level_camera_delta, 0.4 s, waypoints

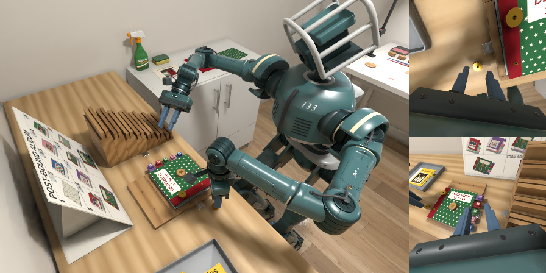R -124 603 721, -34 58 -74, -91 0 42, 28. L 52 694 482, 0 100 0, -11 -1 99, 36. Base. Camera 749, 2 67 74, 100 -2 0

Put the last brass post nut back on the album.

R500500500 L498539501500500500500 B500500500
